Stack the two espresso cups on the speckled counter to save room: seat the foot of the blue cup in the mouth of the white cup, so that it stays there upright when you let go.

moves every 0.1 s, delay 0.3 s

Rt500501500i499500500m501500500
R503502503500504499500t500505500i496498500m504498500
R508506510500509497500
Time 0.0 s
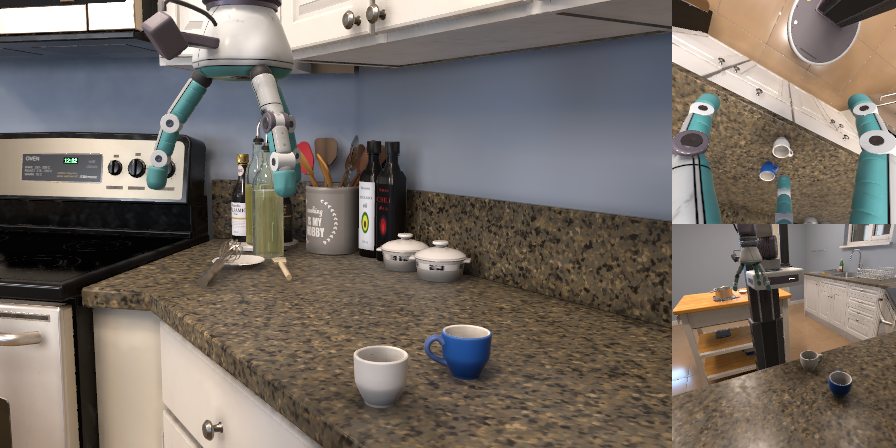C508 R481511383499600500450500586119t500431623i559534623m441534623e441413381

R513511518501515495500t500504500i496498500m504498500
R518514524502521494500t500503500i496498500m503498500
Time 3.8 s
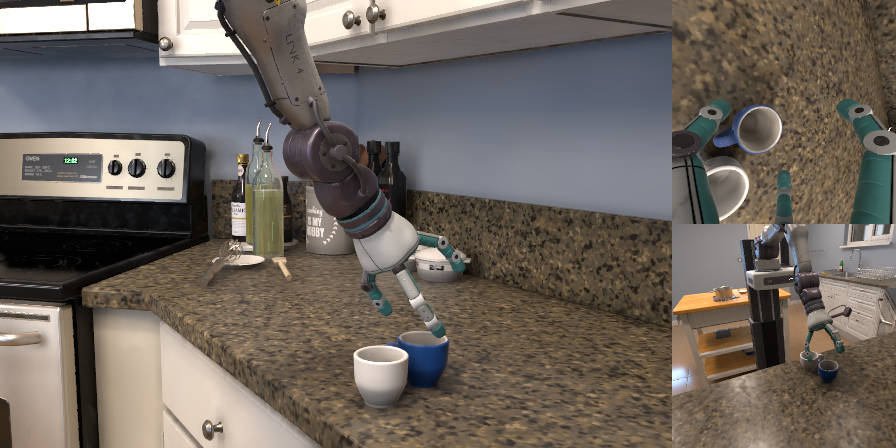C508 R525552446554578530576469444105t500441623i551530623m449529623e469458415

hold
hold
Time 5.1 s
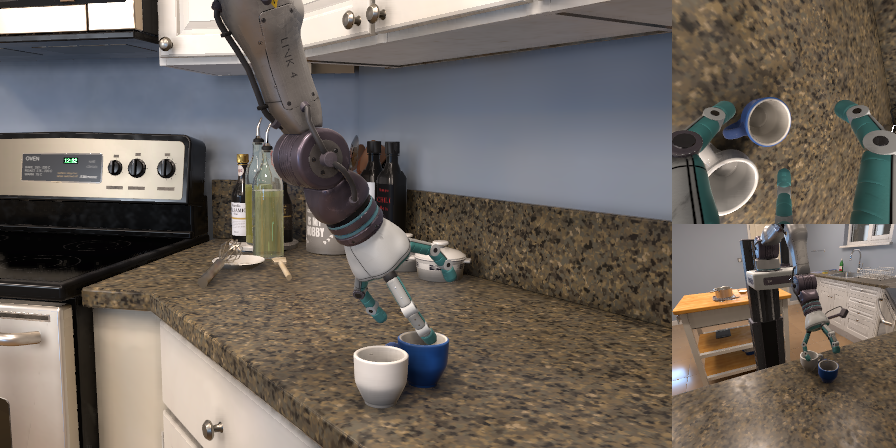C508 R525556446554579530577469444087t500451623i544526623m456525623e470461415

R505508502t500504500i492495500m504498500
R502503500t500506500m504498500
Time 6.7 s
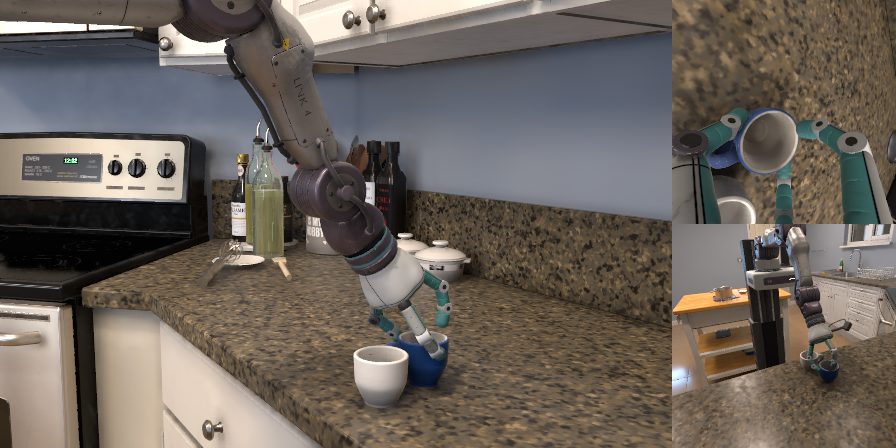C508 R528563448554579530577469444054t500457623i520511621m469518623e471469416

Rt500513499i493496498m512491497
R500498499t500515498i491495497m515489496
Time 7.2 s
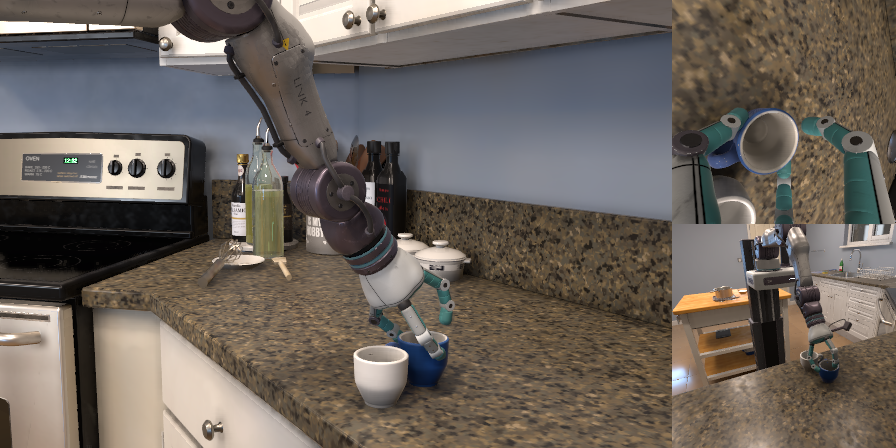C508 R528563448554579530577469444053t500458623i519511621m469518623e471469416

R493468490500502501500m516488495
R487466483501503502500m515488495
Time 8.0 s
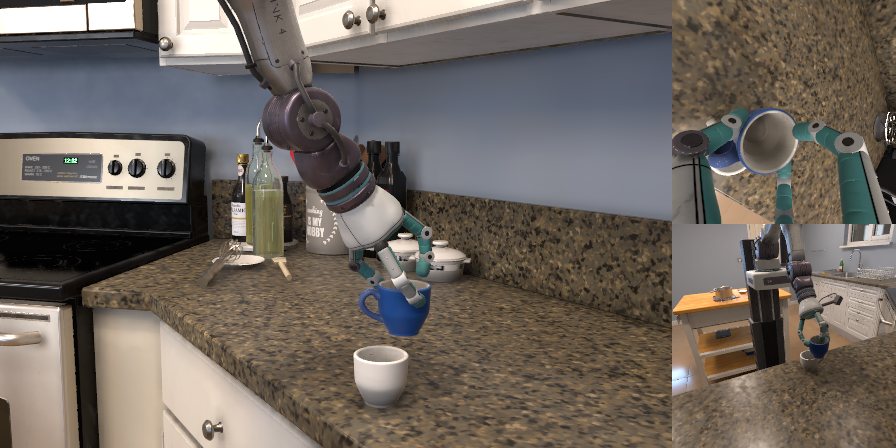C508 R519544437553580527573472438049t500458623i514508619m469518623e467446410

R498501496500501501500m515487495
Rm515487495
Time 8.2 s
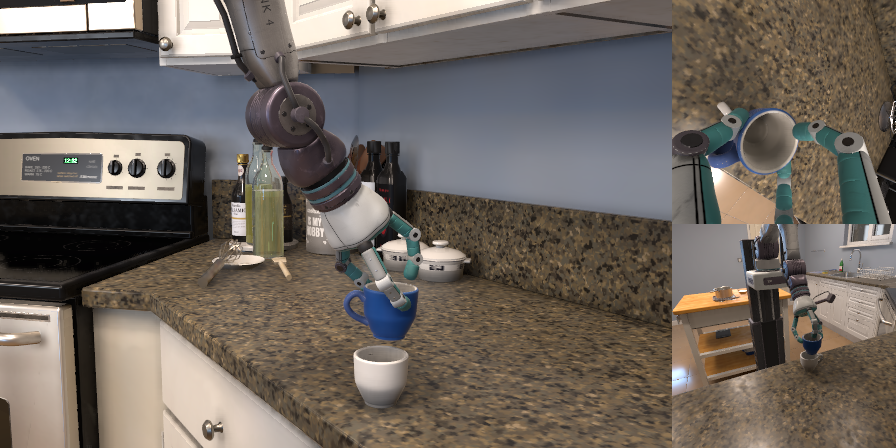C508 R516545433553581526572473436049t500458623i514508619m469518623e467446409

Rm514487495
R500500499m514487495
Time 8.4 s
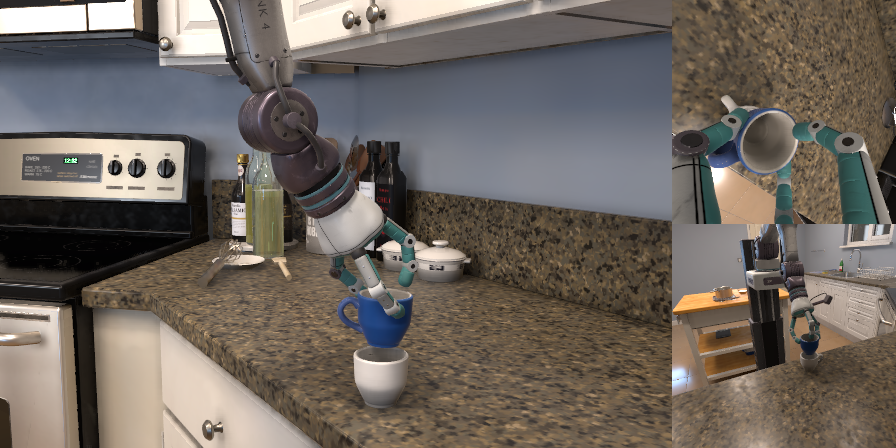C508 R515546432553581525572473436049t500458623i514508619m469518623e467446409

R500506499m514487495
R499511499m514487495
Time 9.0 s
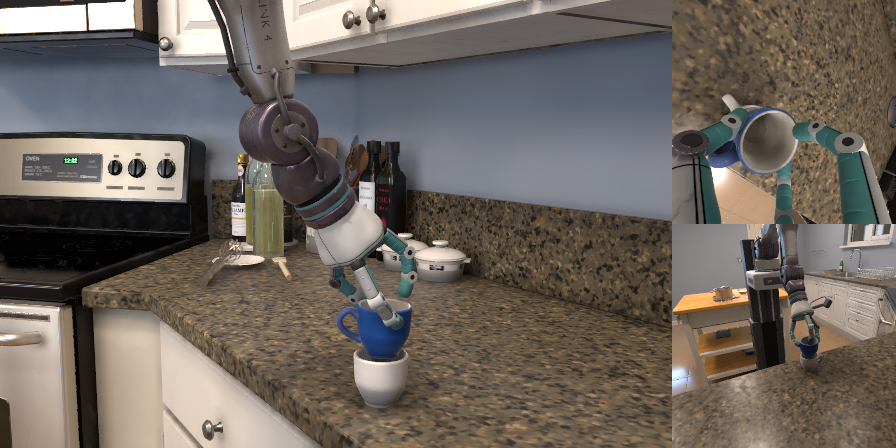C508 R515550433553581525572474436049t500458623i514508619m470518623e468449410

R499503498m514486495
R500500499m514486495
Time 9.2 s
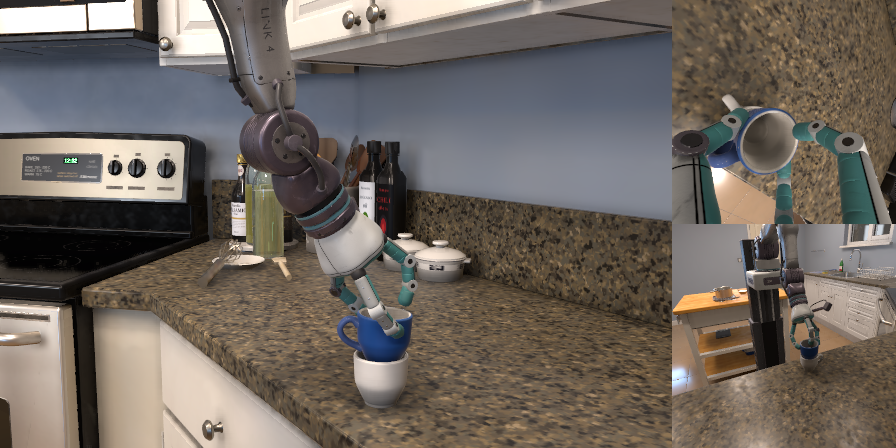C508 R515552433552581525572474436049t500458623i514508619m469518623e469451410

R500500499m513486496
Rm513486496
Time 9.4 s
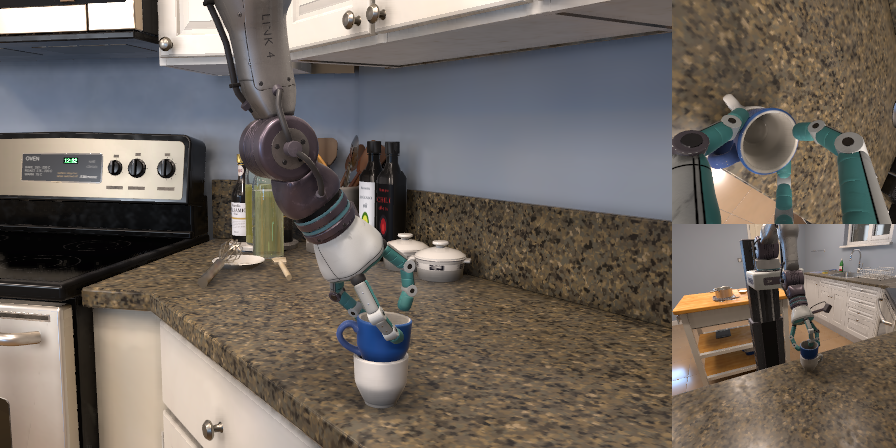C508 R515553432553581525572474436049t500458623i514508619m470517623e469452410

Rt500510499m511491497
Rt500503500m503496500
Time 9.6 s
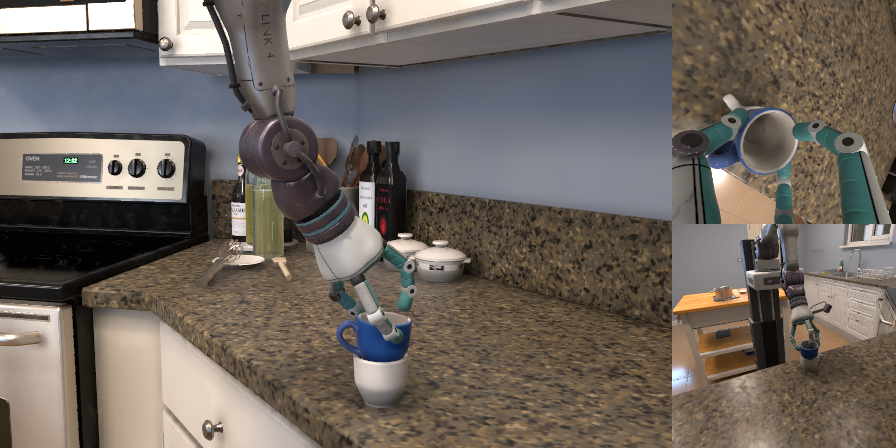C508 R515553433552581525572474436049t500458623i514508619m470517623e469452410

Rt500499500i501501500m499501500
Rt500497500i503502500m497502500
Rt500495500i505503501m496502500
Rt500484500i526515504m485508500
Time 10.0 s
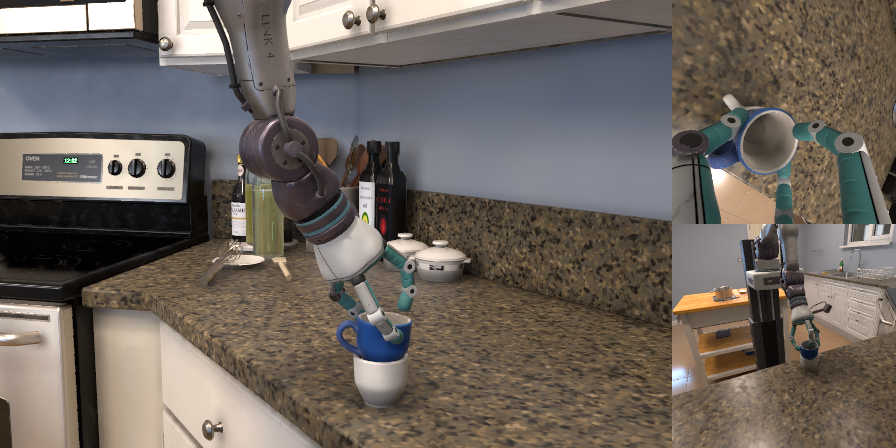C508 R515553433552581525572474436050t500456623i514508619m469518623e469452410

Rt500488500i526515504m487507500
Rt500496500i522512502
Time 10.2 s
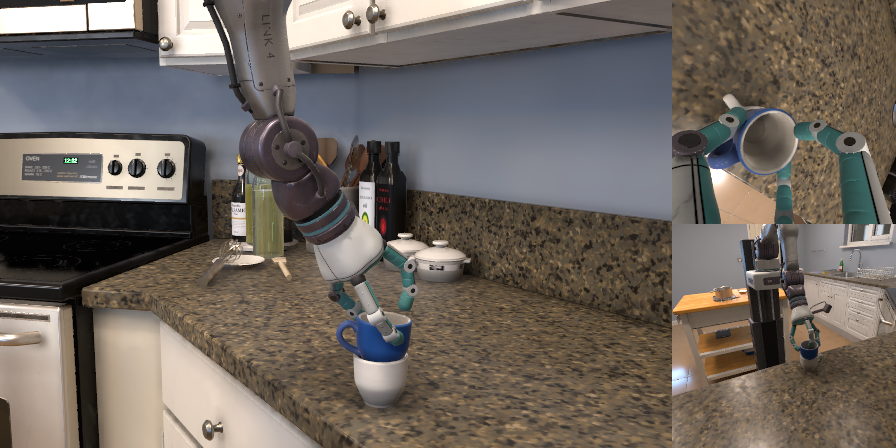C508 R515553432552581525572474436055t500454623i517510619m467519623e469452410

Rt500504500m497501500
Ri505503500
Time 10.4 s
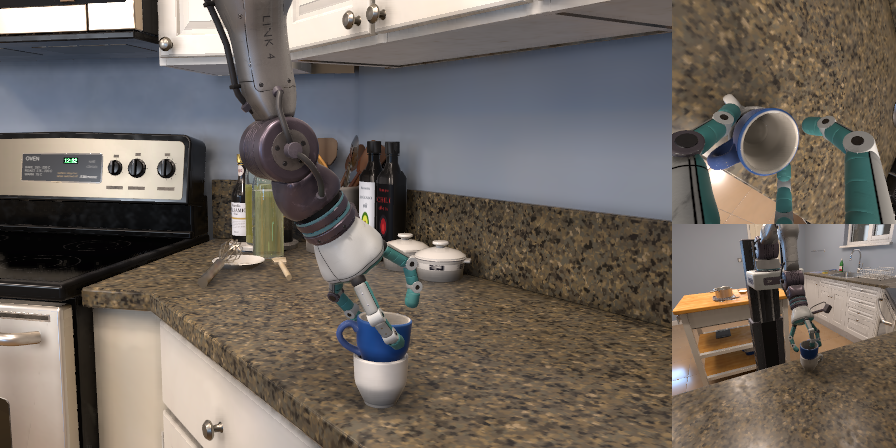C508 R515553433552581525572474436083t500443623i534519623m457525624e469452410

R499498498
R497492497i502501500
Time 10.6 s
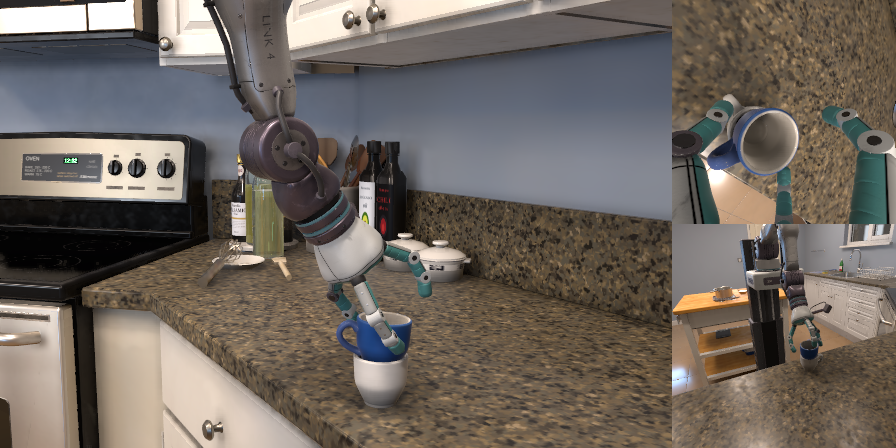C508 R515553433552581525572474436091t500445623i542524623m455526624e469452410

R494484496
R490475494
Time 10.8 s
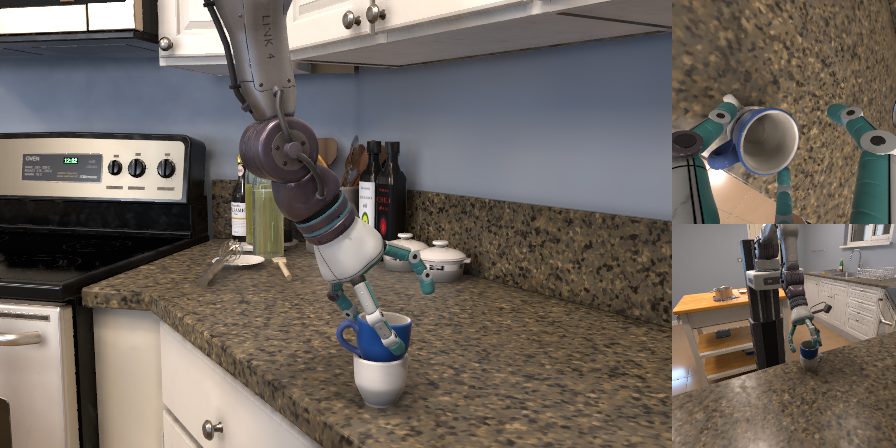C508 R515553432552581525572474436091t500447623i544525624m454526624e469452410

R486467492
R483462490
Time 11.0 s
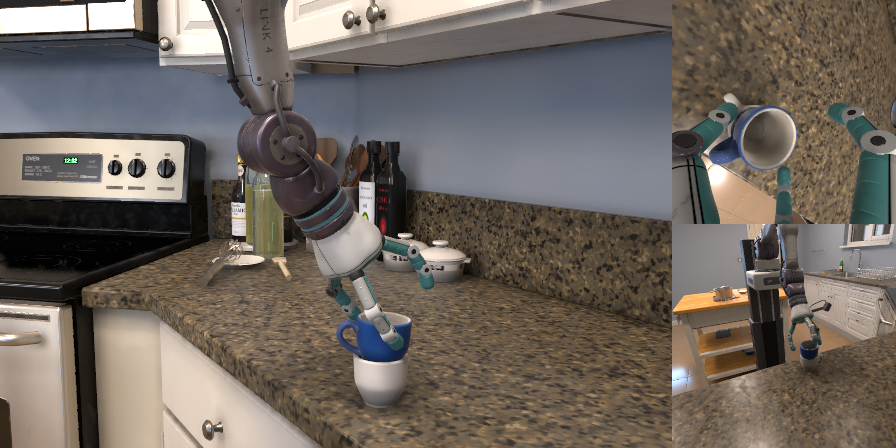C508 R514549432553581525572474436091t500447623i545526624m454526624e468448409

R481461490
R483467491
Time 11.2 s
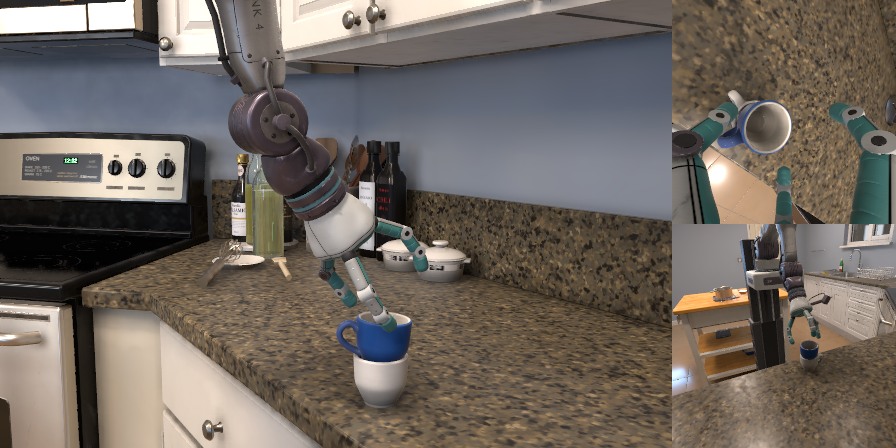C508 R511542431553581525572473436091t500447623i545526624m455526624e465441408

R486475492
R492486495
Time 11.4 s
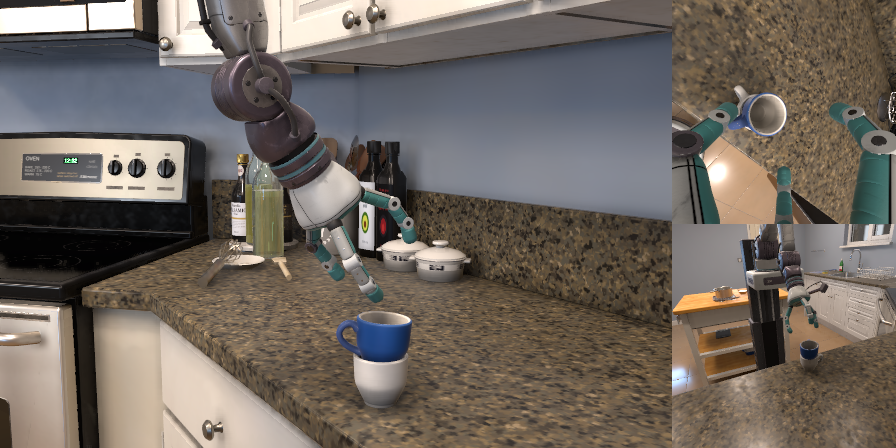C508 R507534429553581525572473436091t500447623i545526624m455526624e460433406

hold
hold
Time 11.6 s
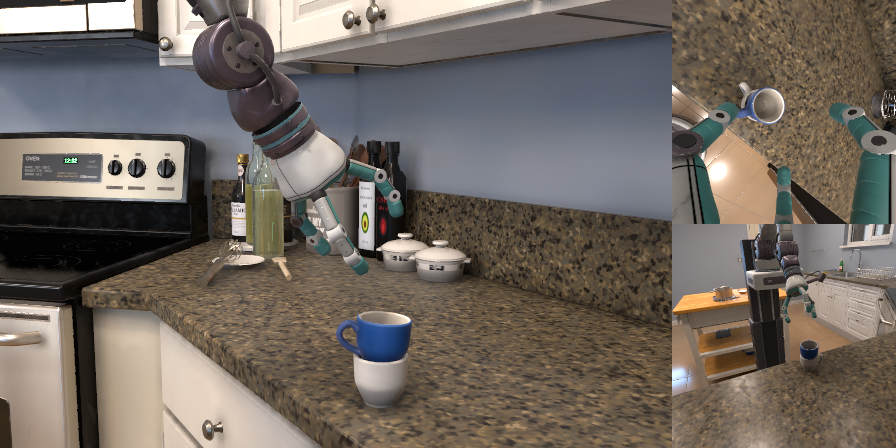C508 R504528427553581525572473436091t500447623i545526624m455526624e456428404

hold
hold
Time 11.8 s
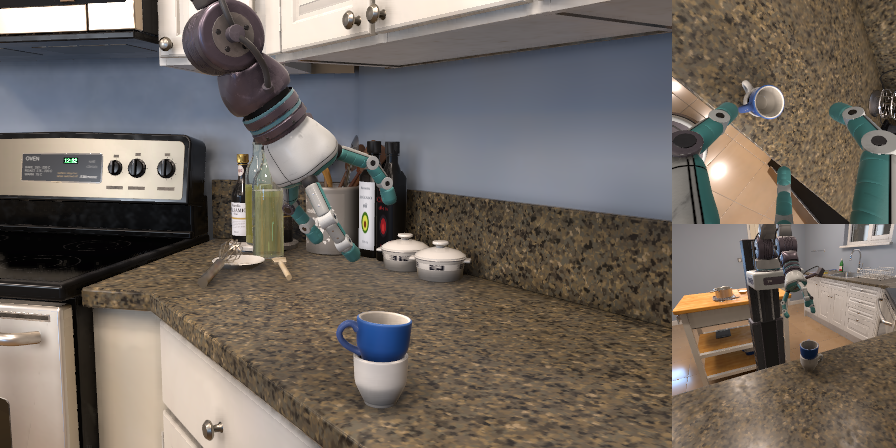C508 R503527427553581525572474436091t500447623i545526624m455526624e455427403

hold
hold
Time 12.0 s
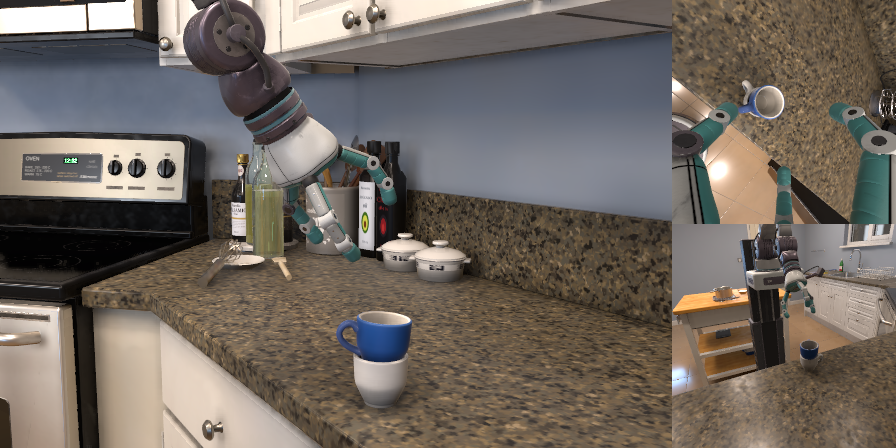C508 R503527427553581525572474436091t500447623i545526624m455526624e455427403

hold
hold
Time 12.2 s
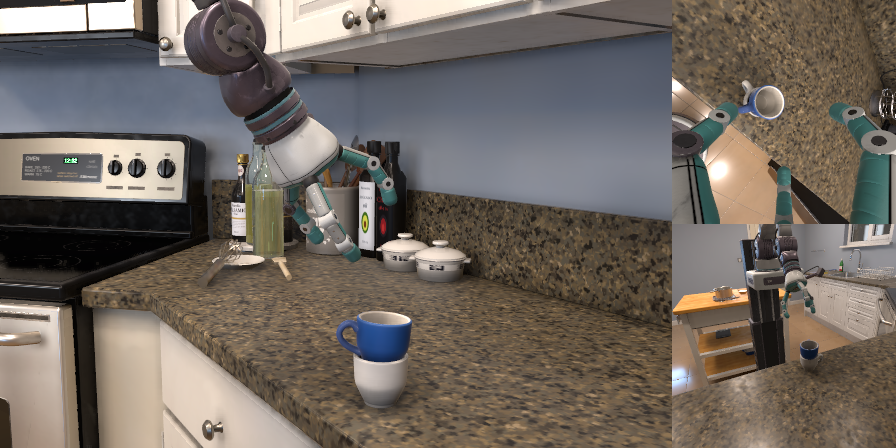C508 R503527427552581525572474436091t500447623i545526624m455526624e455427403

hold
hold
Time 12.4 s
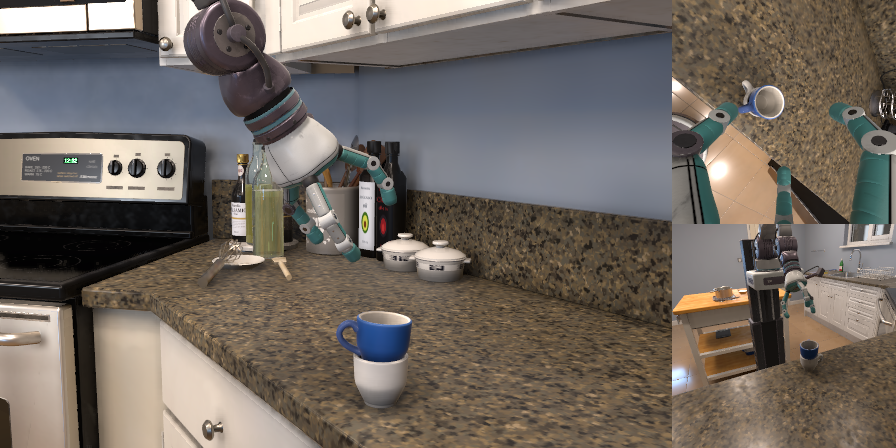C508 R503527427552581525572474436091t500447623i545526624m455526624e455427403

hold
hold
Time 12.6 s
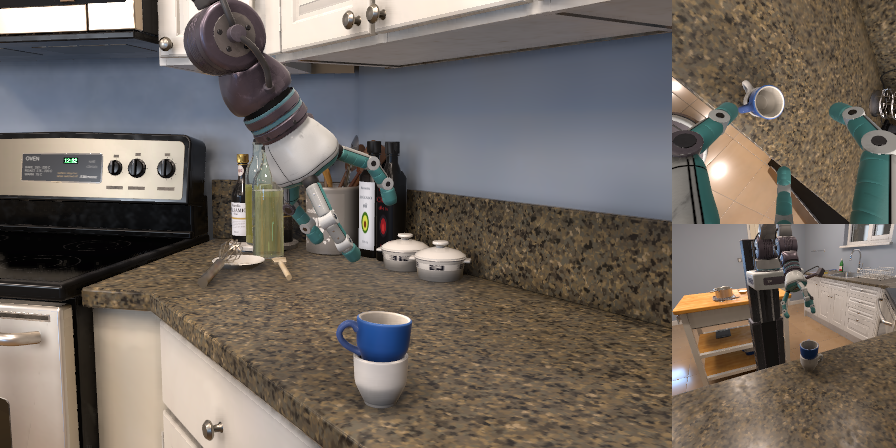C508 R503527427552581525572474436091t500447623i545526624m455526624e455427403

hold
hold
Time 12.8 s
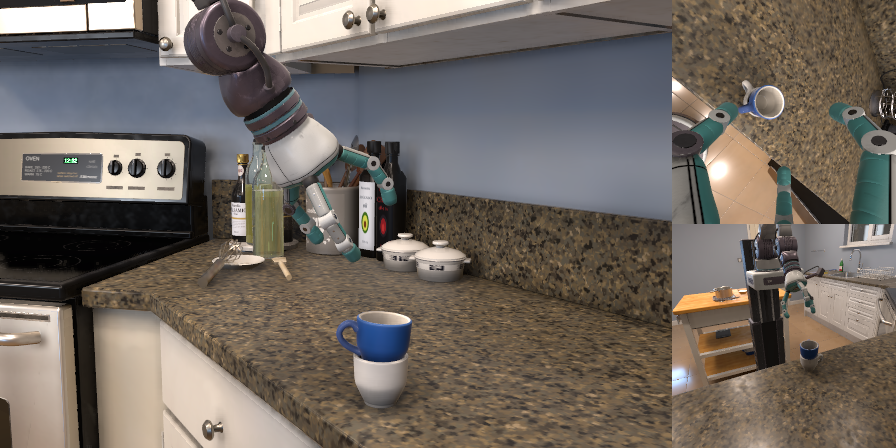C508 R503527427552581525572474436091t500447623i545526624m455526624e455427403

done
